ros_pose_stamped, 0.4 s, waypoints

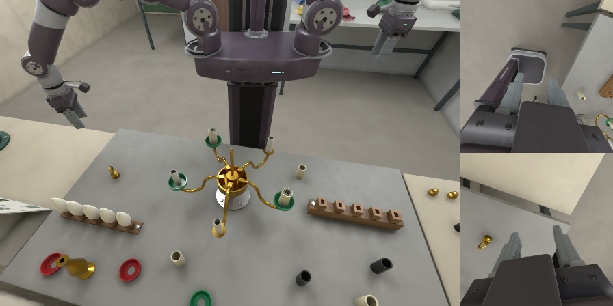R 236 -657 156, 0 0 -100, -93 -36 0, 55. L 71 411 330, 0 0 -100, 100 -5 0, 42. Base. Camera 815 -40 670, -65 -6 -76, -6 100 -3
right_pose: {position: {x: 0.2357, y: -0.6572, z: 0.1555}, orientation: {x: -0.824, y: 0.566, z: 0.003, w: 0.001}}
right_gripper: {position: 0.0552}
left_pose: {position: {x: 0.0711, y: 0.4115, z: 0.3299}, orientation: {x: 0.726, y: 0.688, z: -0.002, w: 0.001}}
left_gripper: {position: 0.0422}
base: {forward: 0.0000, left: 0.0000, turn_left: 0.000}

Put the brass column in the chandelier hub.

right_pose: {position: {x: 0.2362, y: -0.6578, z: 0.1549}, orientation: {x: -0.824, y: 0.566, z: 0.004, w: 0.001}}
left_pose: {position: {x: 0.0716, y: 0.4106, z: 0.3302}, orientation: {x: 0.726, y: 0.688, z: -0.002, w: 0.000}}
base: {forward: 0.0186, left: -0.0500, turn_left: 0.219}
